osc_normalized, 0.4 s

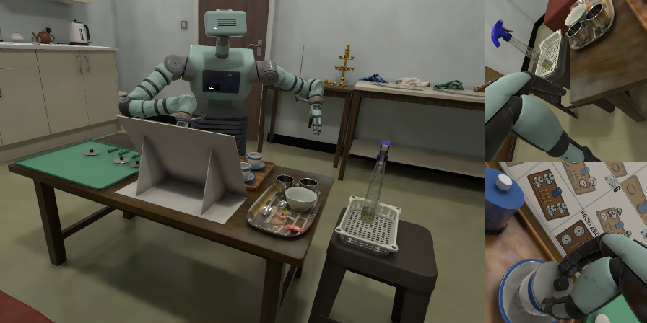R 547 -166 83, 1 -2 -100, 97 -25 1, 38, tips 13 11 104, 18 61 105, 4 63 105. L 450 420 165, 0 0 -100, -100 0 0, 81, tips 13 11 103, 18 -89 104, 3 -89 105. Base. Camera 1735 -55 497, -93 11 -36, 10 99 6

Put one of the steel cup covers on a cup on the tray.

[0.002, -0.060, 0.092, 0.000, 0.000, 0.000, 0.59, 0.006, 0.118, -0.012, 0.000, -0.060, -0.009, 0.004, -0.034, -0.007, 0.000, 0.000, 0.000, 0.000, 0.000, 0.000, -1.00, 0.000, 0.000, 0.000, 0.000, 0.000, 0.000, 0.000, 0.000, 0.000, 0.000, 0.000, 0.000]
